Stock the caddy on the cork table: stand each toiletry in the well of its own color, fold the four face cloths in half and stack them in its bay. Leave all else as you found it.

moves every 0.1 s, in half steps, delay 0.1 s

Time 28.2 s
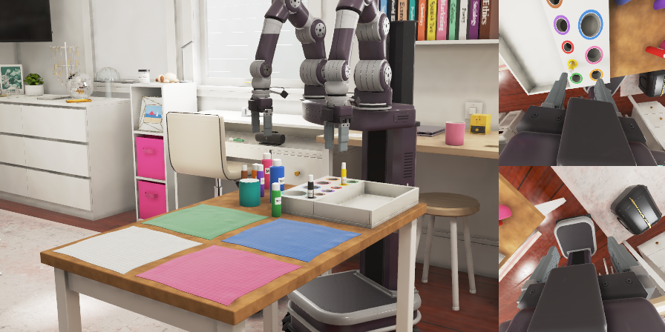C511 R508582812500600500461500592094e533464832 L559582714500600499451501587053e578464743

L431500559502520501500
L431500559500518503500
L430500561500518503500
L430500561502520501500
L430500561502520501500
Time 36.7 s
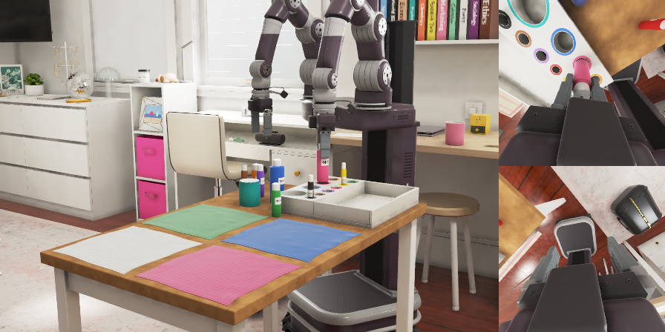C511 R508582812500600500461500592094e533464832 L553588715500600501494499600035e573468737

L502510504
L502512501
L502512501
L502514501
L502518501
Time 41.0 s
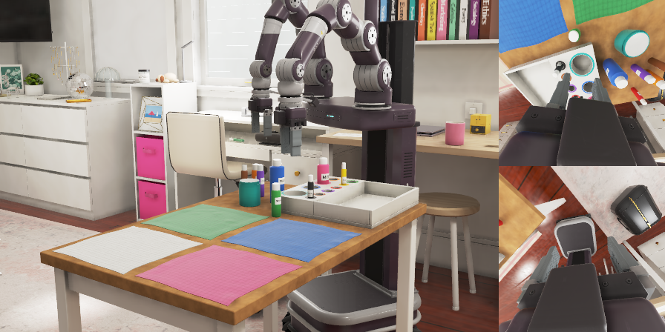C511 R508582812499600500461500592094e533464832 L523580677501600500453500588044e559484721

L462510453499484502500
L471520465499490502500
L477526474497494500500
L486536482497496500500
L493546493
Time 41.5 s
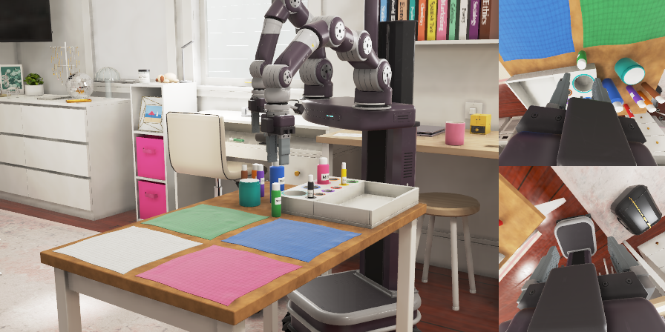C511 R508582812499600500461500592094e533464832 L515585668501600500445500584044e555494715

L498540499
L500526503
L500510503
hold
hold
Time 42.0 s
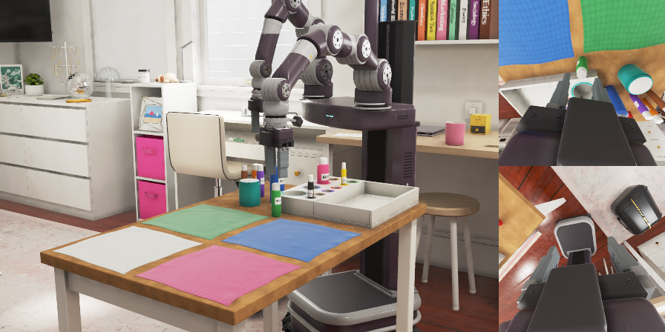C511 R508582812500600500461500592094e533464832 L515593667501600500445501584044e553500713

hold
L502502501
L502508501
L500516503
L500524503
L500534503499500502500
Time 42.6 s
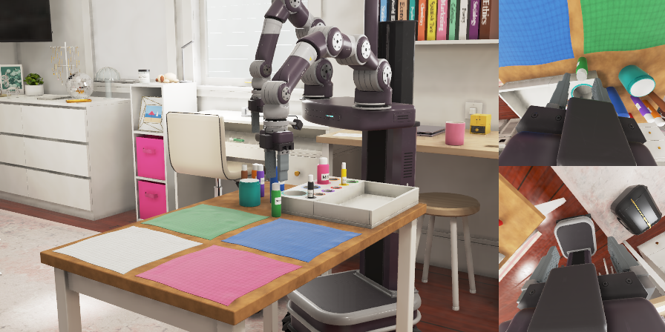C511 R508582812500600500461500592094e533464832 L515596667501600500445501584044e552502713

L502540501
L500536500
L500530500
L500520503
L500512503
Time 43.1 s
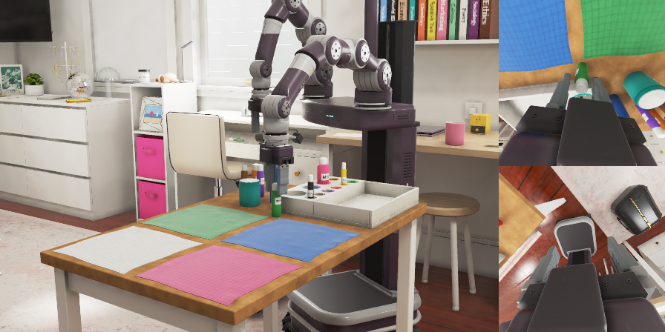C511 R508582812500600500461500592094e533464832 L515606667500600500445500584044e551508711

hold
hold
L500498503502500501497
hold
L502498501499500502497
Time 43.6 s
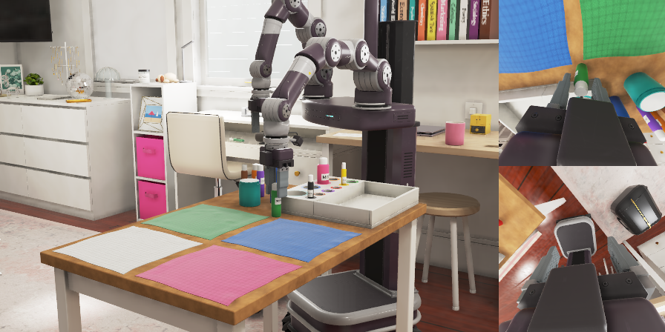C511 R508582812500600500461500592094e533464832 L515606667500600500445500584041e551509711

L502496501499500502497
L500496503500500500497
L500496503500500500497
L500498503500500500497
L502498501500500500497
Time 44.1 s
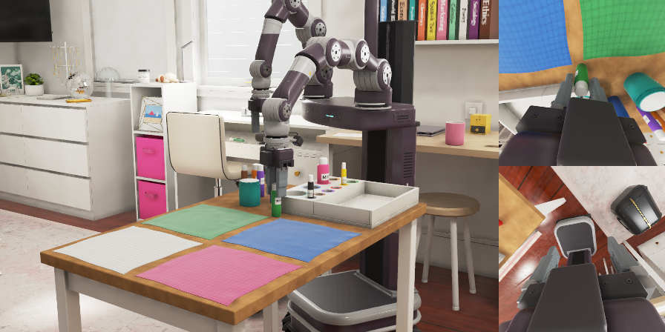C511 R508582812500600500461500592094e533464832 L515606667499600500445500584033e552509711

L502498501500500500497
L500496503500500500497
L500496503500500500497
L500498503500500500497
L502498501498500499497
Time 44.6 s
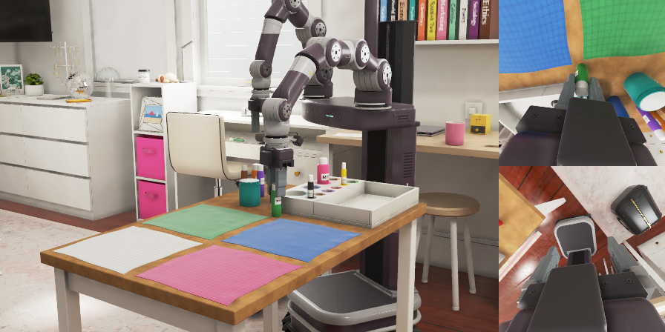C511 R508582812500600500461500592094e533464832 L515606667500600500445500584027e551509711

hold
hold
hold
L500492503
L500482503
L500464503
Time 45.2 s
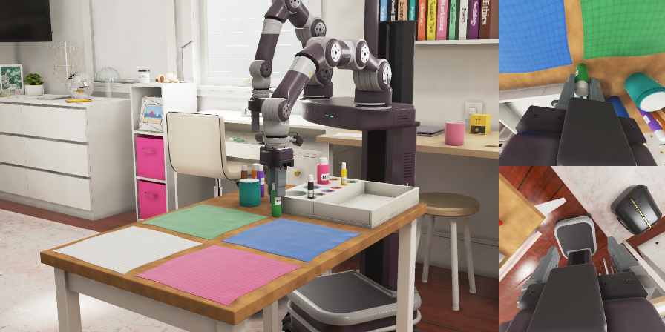C511 R508582812500600500461500592094e533464832 L515606667500600500445500584026e551509711

L502448501
L502432504
L502420504
L500422503
L502438501
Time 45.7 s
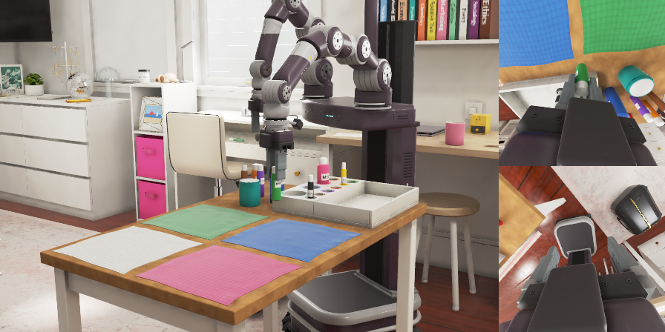C511 R508582812500600500461500592094e533464832 L515592667500600500445500584026e553499714

L502462504
hold
hold
Le501494496
Le501492496
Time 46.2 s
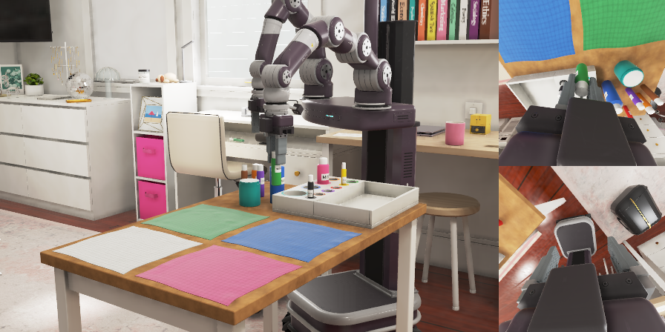C511 R508582812500600500461500592094e533464832 L515584667500600500445500584026e554494715

Le501492496
Le501492496
hold
L505494506
L512492511
L523488519
L534482529
L545476540
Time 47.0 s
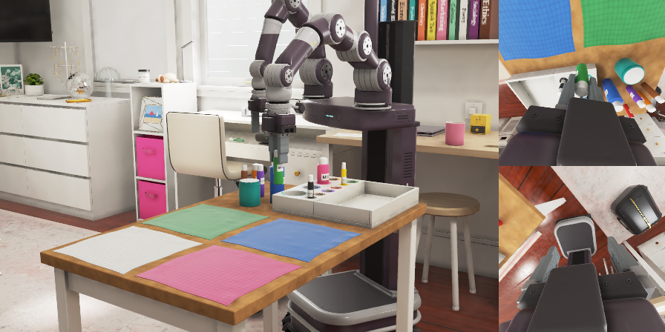C511 R508582812500600500461500592094e533464832 L517583669500600500445500584026e556491716

L555470547
L563468552502500501500
L567466555
L568466556
L568468556
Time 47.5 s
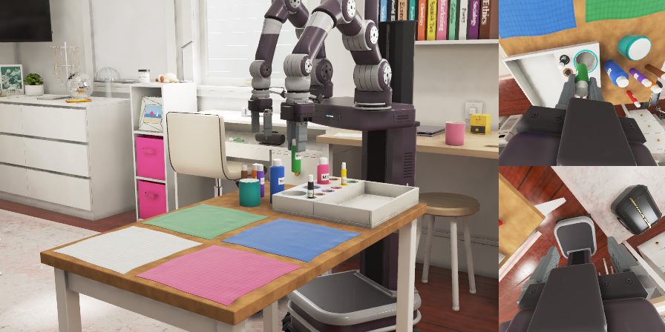C511 R508582812500600500461500592094e533464832 L533575682499600500445500584026e567472726

L570476557
L570482560
L570490560
L572494561
L570498560
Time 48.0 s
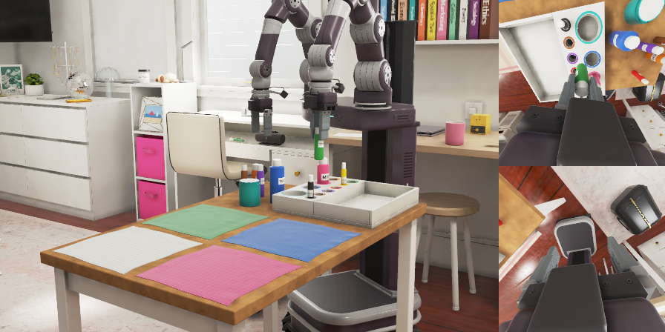C511 R508582812500600500461500592094e533464832 L551571696499600500445500584026e579462738

L570498560
L569498561
L570500560
L567514557
L560532550
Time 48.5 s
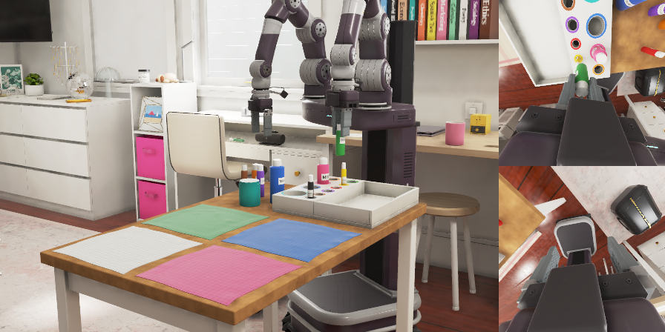C511 R508582812500600500461500592094e533464832 L567571710499600500445500584026e587457746

L540554533
L518570516
L504568505
L502556501
L502536501
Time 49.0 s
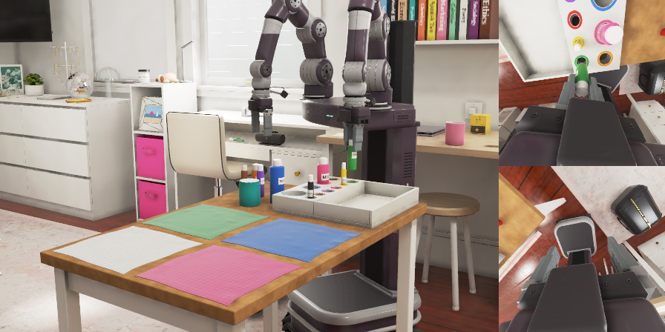C511 R508582812500600500461500592094e533464832 L575585717499600500445499584026e586462739

L500520503
L499508502
hold
L502498501
hold
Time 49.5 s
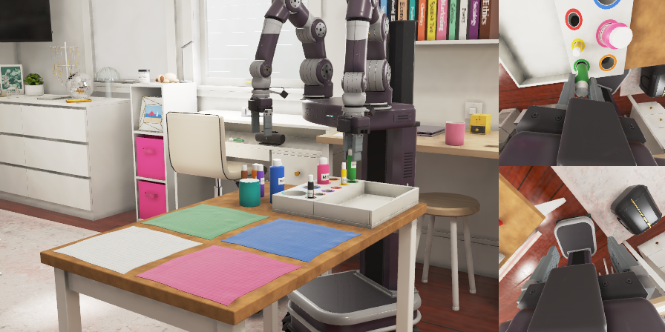C511 R508582812500600500461500592094e533464832 L575591717499600500445499584026e584466734

hold
L502502501
L502504501
L502508501
L502508501
L500510503
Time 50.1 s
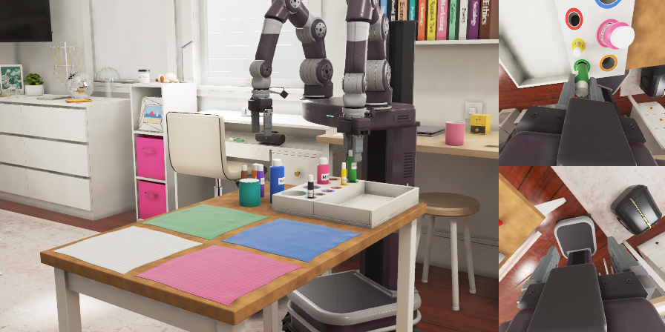C511 R508582812500600500461500592094e533464832 L576592717499600500445499584026e583467733

L499510502
L500512500
L502514501
L500520503
L500524503
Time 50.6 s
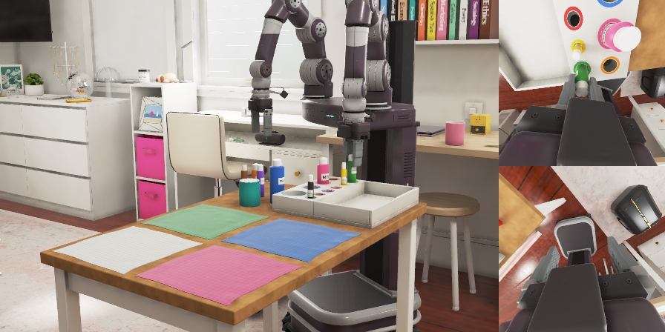C511 R508582812500600500461500592094e533464832 L576596717499600500445499584026e582471730

L502526501
L502524501
L502516501
L500510503
hold
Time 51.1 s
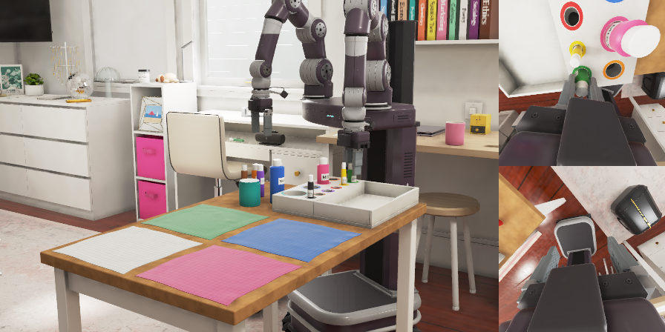C511 R508582812500600500461500592094e533464832 L576603717499600500445499584026e581477728

hold
hold
L502498501500500500511
hold
hold
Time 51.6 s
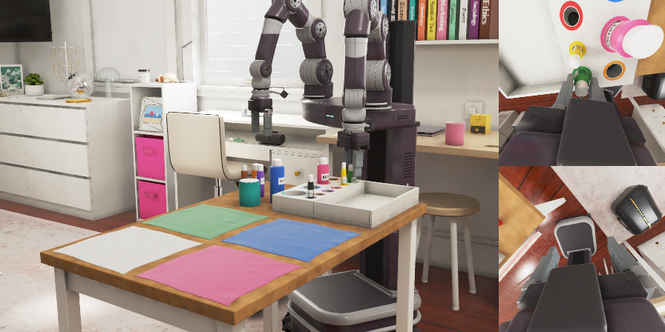C511 R508582812500600500461500592094e533464832 L576603717499600500445499584037e581477728

hold
hold
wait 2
L499490502
L499482502
Re502500501 L502466501e500468503
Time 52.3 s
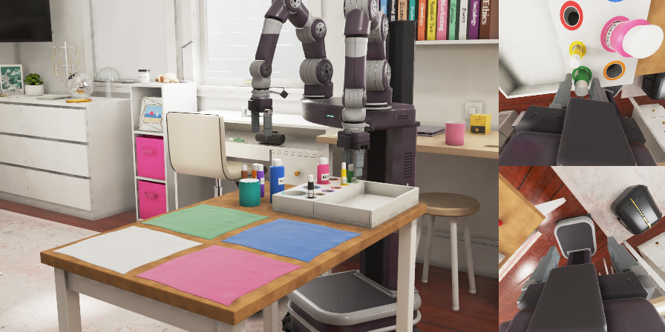C511 R508582812500600500461500592094e533464832 L575602717499600500445499584037e581475728

L502452501500500500509
L502434501
L499424504
L480424511500498500500
L457438516500496500500
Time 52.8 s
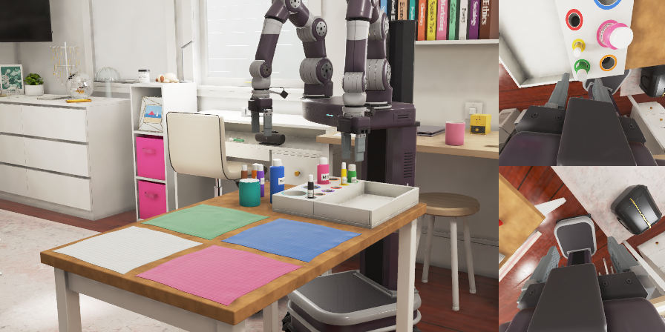C511 R508582812500600500461500592094e533464832 L575589717499600500445499584046e584464735

L439464520500490500500
L429488523500482500500
L418498525502480501500
L414498527502482501500
L411498528502482501500
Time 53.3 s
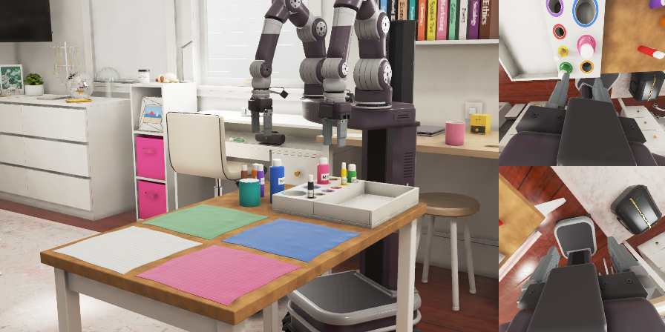C511 R508582812499600500461500592094e533464832 L558581723500600499435501576046e576460746

L410498530502482501500
L408498530500480503500
L410500530500480503500
L410500530500482503500
L410498530502482501500
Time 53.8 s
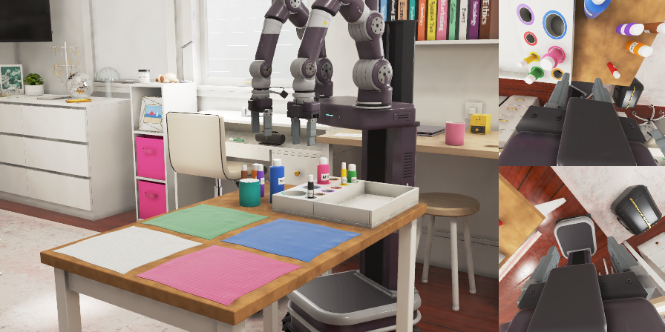C511 R508582812499600500461500592094e533464832 L535581729501600499423501564046e564464749

L409498531502482501500
L412498531500482503500
L416500529500480503500
L424502524500480503500
L432518523502484501500
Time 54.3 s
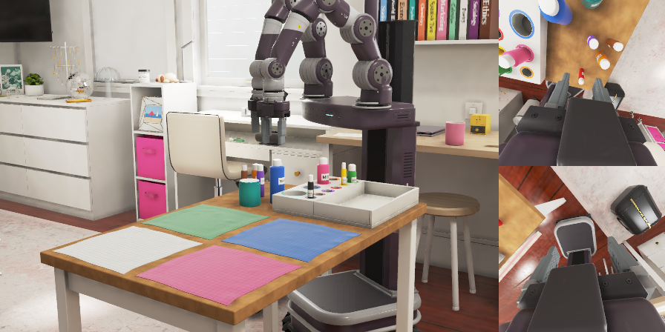C511 R508582812499600500461500592094e533464832 L512581736501600499414501550046e552470753

L444534519502492501500
L466546513
L485548507500498503500
L497538500
L500524500
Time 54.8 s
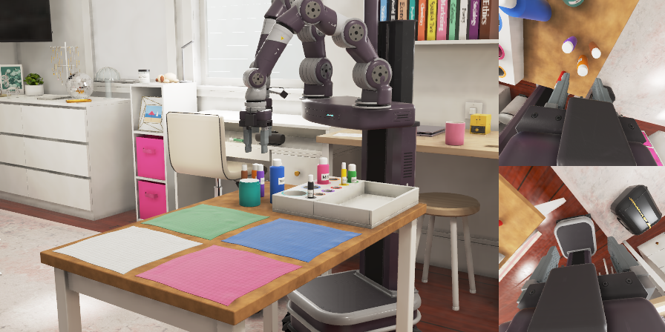C511 R508582812500600500461500592094e533464832 L502591739501600500411501545046e543479752

hold
hold
L502498501
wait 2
L502502501
L502508501
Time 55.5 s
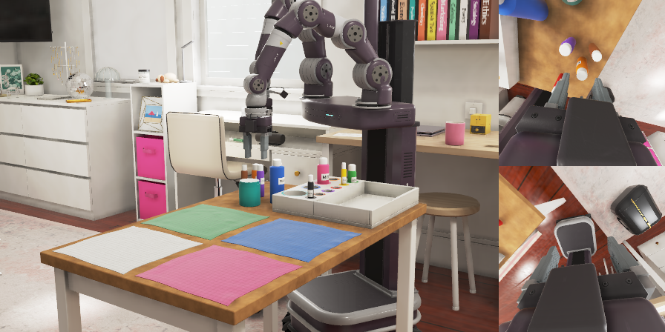C511 R508582812500600500461500592094e533464832 L502593739501600500411501545046e542480752

L502518501
L502528501
L502536501
L500540500
L502538501
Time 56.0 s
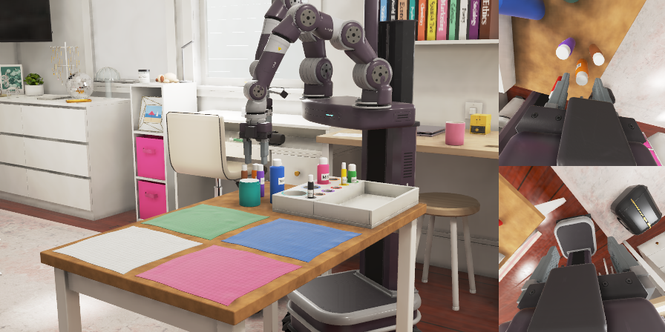C511 R508582812500600500461500592094e533464832 L502600739501600500411501545046e539485751

L502530501500502503500
L502520501
L502512501
L502506501
hold
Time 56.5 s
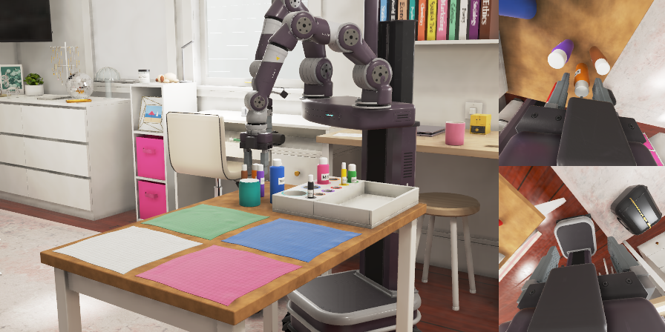C511 R508582812500600500461500592094e533464832 L502606739500600500411500546046e537489750

hold
L502498501500500500497
hold
L500498500500500500497
hold
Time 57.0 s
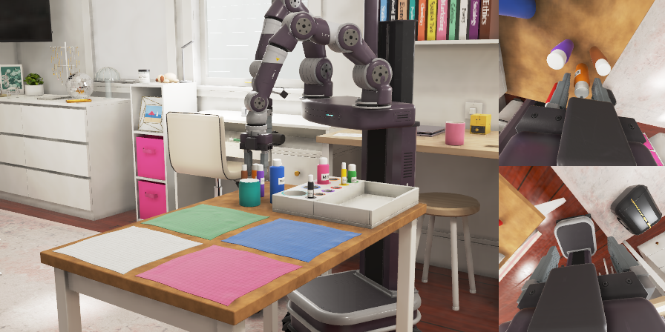C511 R508582812500600500461500592094e533464832 L502607740500600500411500546043e537489750

L502498501500500500497
hold
L502498501500500500497
hold
L500498500500500500497
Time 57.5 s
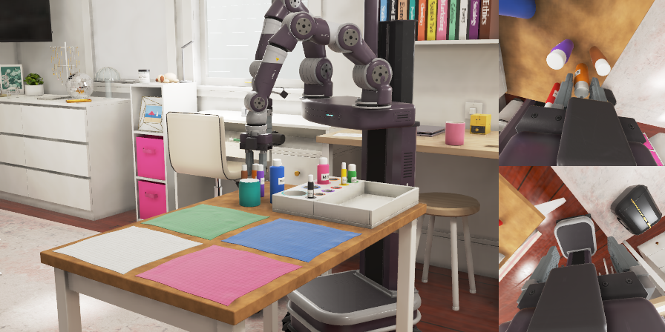C511 R508582812500600500461500592094e533464832 L502607740500600500411500546034e537489750

hold
L502498501500500500497
hold
L502498501500500500497
hold
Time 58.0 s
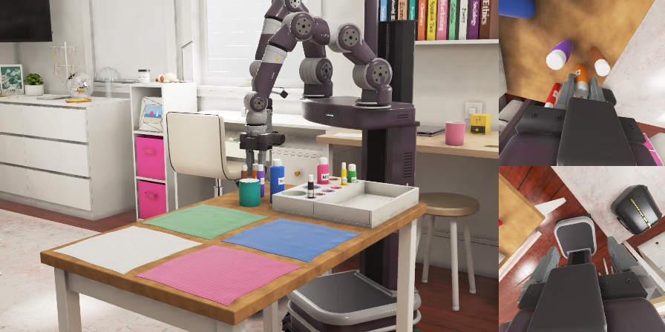C511 R508582812500600500461500592094e533464832 L502607740500600500411500546028e537489750

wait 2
Re508506506 L503490500
L503482500
L502466501
L500450500
L502436501
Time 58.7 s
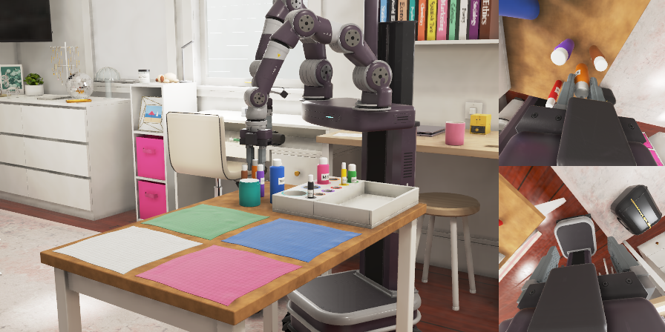C511 R508582812500600500461500592094e534465833 L502600739500600500411500546028e540485751

L503422502
L506414502
L514414498
L537430492
L563452488
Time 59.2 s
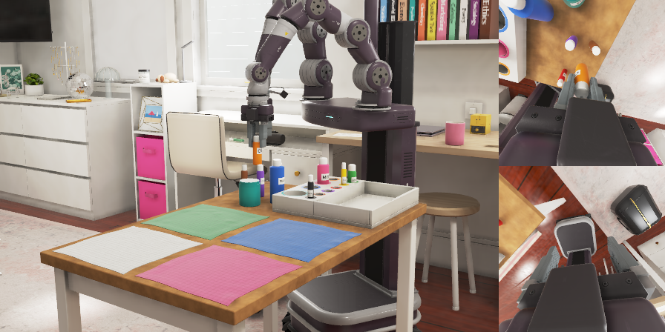C511 R508582812500600500461500592094e534465833 L504582739500600500411500546028e548474753

L581476486498498499500
L588490484
L592498482
L592500482
L592500482
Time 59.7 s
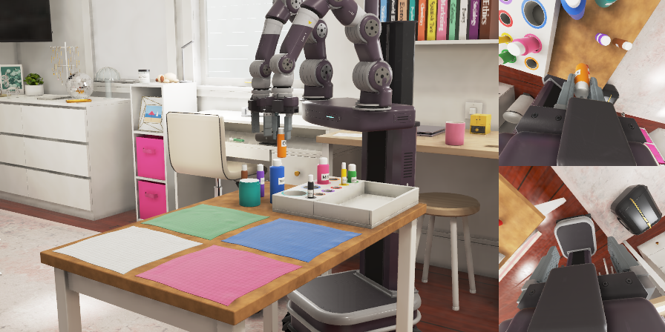C511 R508582812500600500461500592094e534465833 L525577735499600500411500545028e562465753

L592500482
L590500483
L592500484
L593502483
L589508482
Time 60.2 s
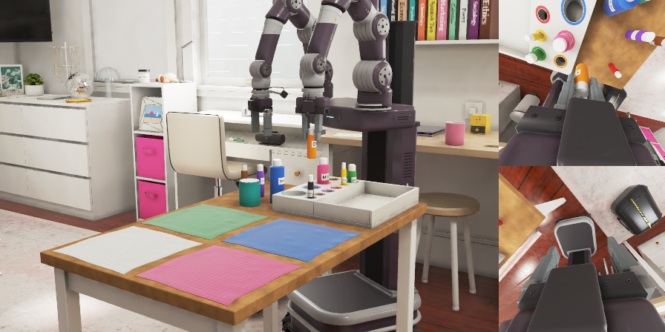C511 R508582812500600500461500592094e534465833 L548578730499600500411499545028e576460752

L574528486
L556548491
L532556496
L513552499
L502536501
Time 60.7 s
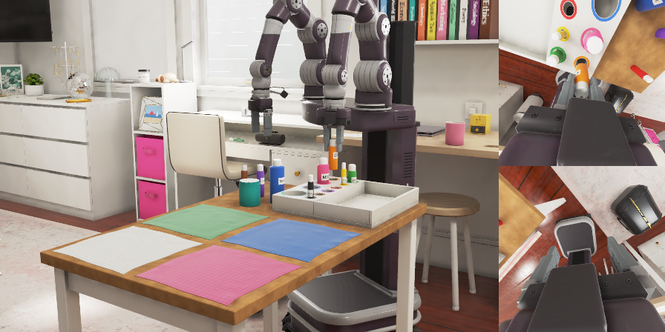C511 R508582812500600500461500592094e534465833 L562589727500600500411500545028e577465743

L502522501
hold
hold
hold
L500502503
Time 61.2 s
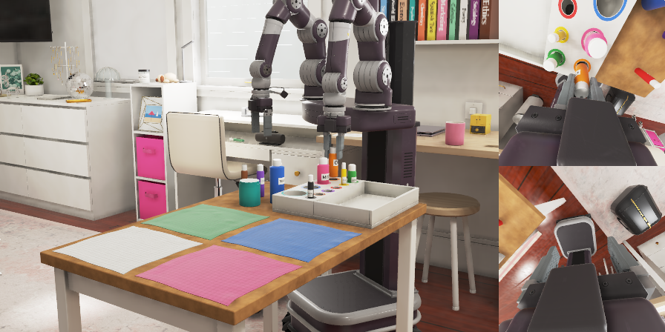C511 R508582812500600500461500592094e534465833 L562592727500600500411500545028e575467741

L499506502
L499508502
L502508501
L502510501
L502512501
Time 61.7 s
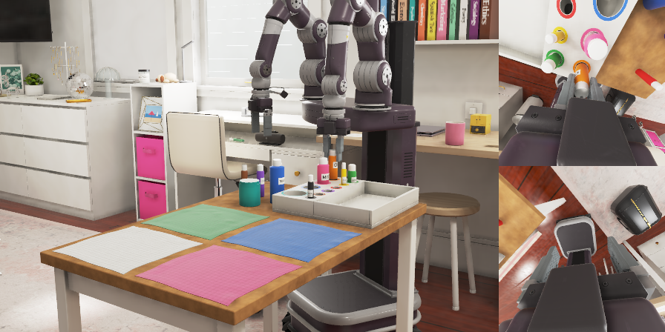C511 R508582812500600500461500592094e534465833 L562594727500600500411500545028e574468740

L500512503
L500514503
L502520501
L502524501
L502526501
